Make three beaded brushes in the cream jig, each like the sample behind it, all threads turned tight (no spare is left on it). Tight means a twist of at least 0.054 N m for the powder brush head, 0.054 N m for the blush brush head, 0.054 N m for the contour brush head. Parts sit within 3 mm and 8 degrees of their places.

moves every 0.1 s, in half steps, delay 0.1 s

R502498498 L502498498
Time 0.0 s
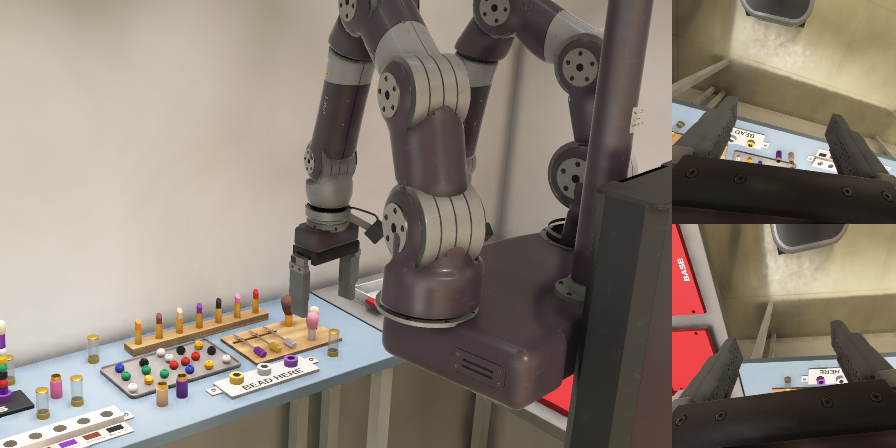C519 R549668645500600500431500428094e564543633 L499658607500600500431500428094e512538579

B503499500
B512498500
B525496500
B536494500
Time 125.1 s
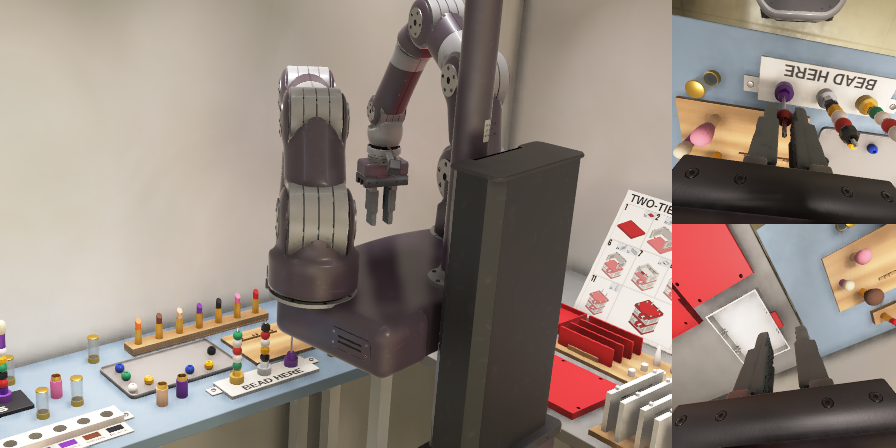C519 R526669738500600499407500462026e544559694 L485707684500600500421500438016e489585652

L500546498
L500528498
L500512496
L500502498
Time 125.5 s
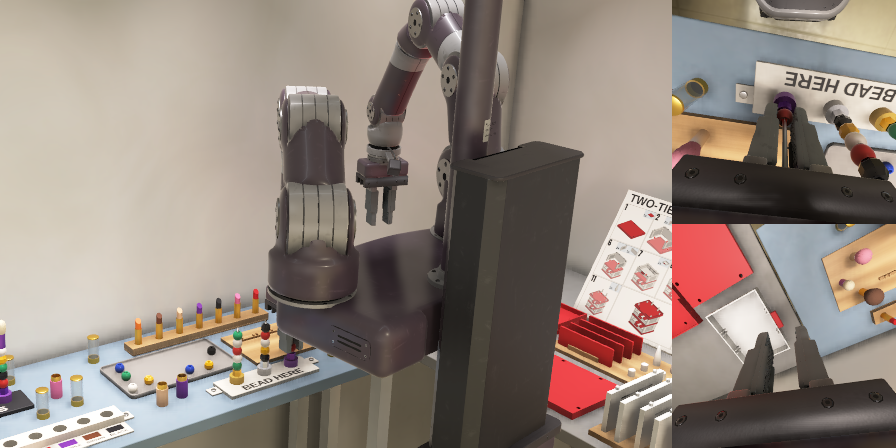C519 R526669738500600499407500462026e544559694 L485716684500600500421500438016e488594656

hold
hold
L500498498500500500510
hold
hold
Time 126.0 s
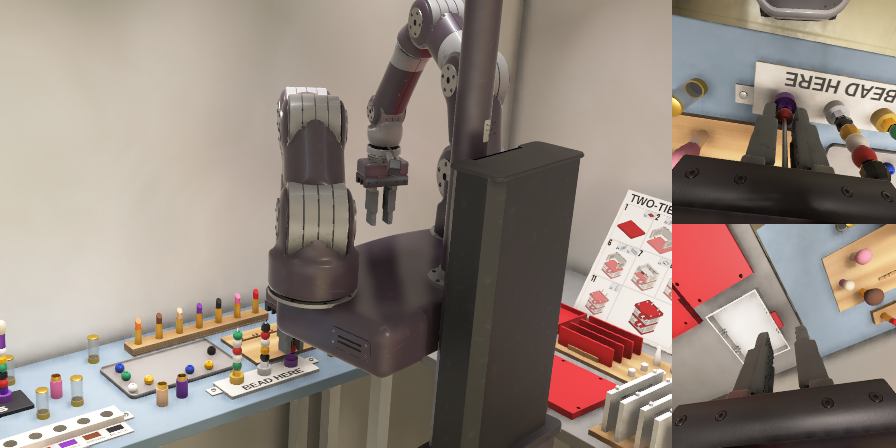C519 R526669738500600499407500462026e544559694 L485716684500600500421500438026e488594656

hold
L500496496
L500482496500504500500
L500462498500508500500
L500432498500514500500
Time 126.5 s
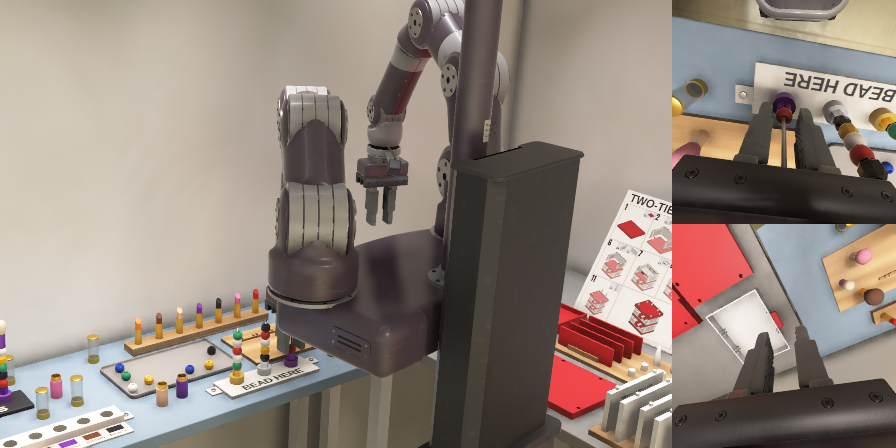C519 R526669738500600499407500462026e544559694 L485715684500600500420500439026e488593655

L498410496500520500500
L488410498500526500500
L476424502498532500500
L456456507498536500500
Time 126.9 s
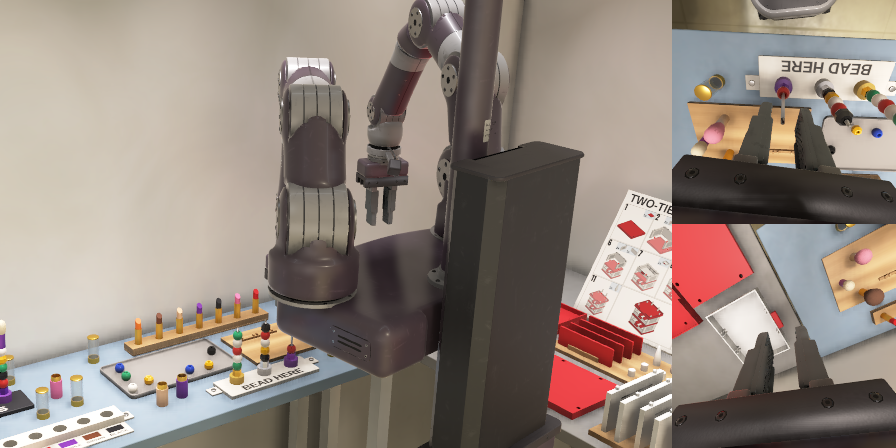C519 R526669738500600499407500462026e544559694 L484698684500600501413500451026e488579650

L442486511498538500500
L434502511498538500500
L434504513500538500500
L438504511500538500500
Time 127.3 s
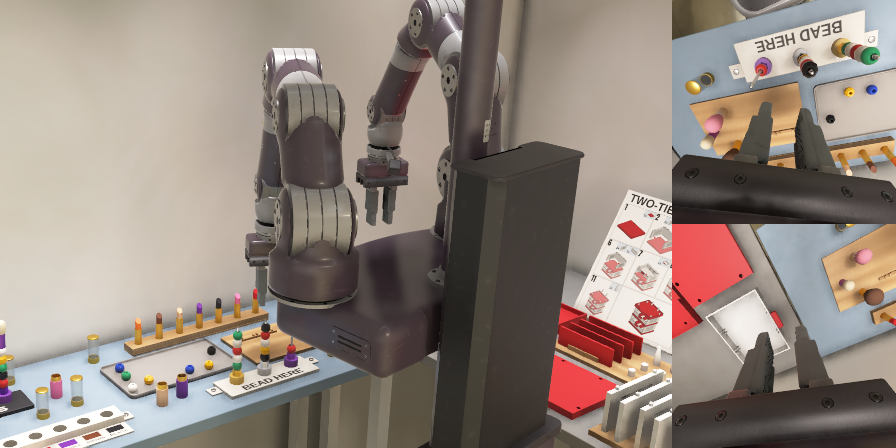C519 R526669738500600499407500462026e544559695 L473693687500600500403500477026e481578649

L440504511500538500500
L442506509502538500500
L446510507502538502500
L452516507502538502500
